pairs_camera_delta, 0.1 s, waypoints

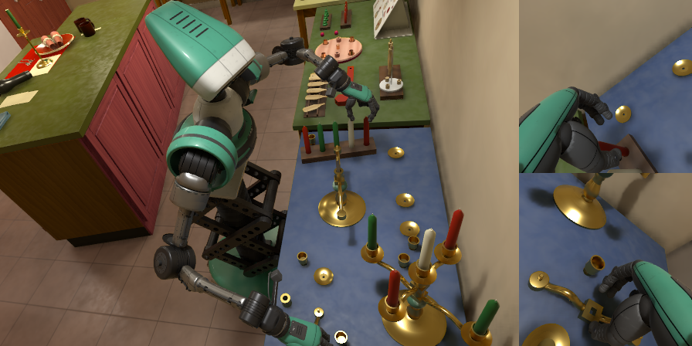R 132 438 925, 21 68 70, 93 7 -36, 42, tips 15 18 125, 24 75 125, 7 75 125, -10 40 66, -21 39 59. L 353 -193 1250, 22 68 70, -96 0 29, 43, tips 15 -18 125, 24 -76 126, 6 -76 125, -10 -41 66, -22 -39 59. Base. Camera 1022, -22 -68 -70

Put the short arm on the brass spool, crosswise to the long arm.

R: position x=+3 y=+14 z=+13 rotation rx=-0.1 ry=-0.1 rz=-0.9 grip=-5 thumb thumb_x=+0 thumb_y=+2 thumb_z=+0 index index_x=+0 index_y=-3 index_z=+0 middle middle_x=+0 middle_y=-2 middle_z=+0 ring ring_x=+0 ring_y=+0 ring_z=+0 little little_x=+0 little_y=+0 little_z=+0 | L: position x=+0 y=+0 z=+0 rotation rx=-0.3 ry=-0.1 rz=-0.1 grip=-1 thumb thumb_x=+0 thumb_y=-1 thumb_z=+0 index index_x=+0 index_y=+0 index_z=+0 middle middle_x=+0 middle_y=+1 middle_z=+0 ring ring_x=+0 ring_y=+0 ring_z=-1 little little_x=+0 little_y=+0 little_z=+0 | base forward=+0 left=+0 turn_left=+0.0
